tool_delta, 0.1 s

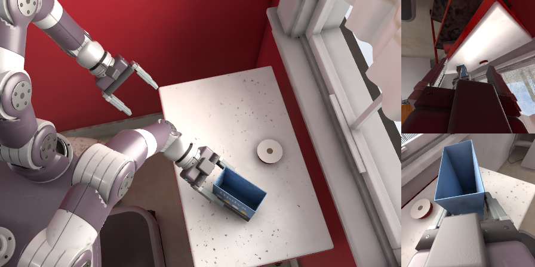R 65 934 227, 74 47 -49, -56 2 -83, 75. L -171 892 475, 61 73 -30, 72 -36 60, 94. Camera 1784, 0 92 38, 100 0 0

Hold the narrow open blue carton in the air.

R499500505500500500500 L500500500500500500500
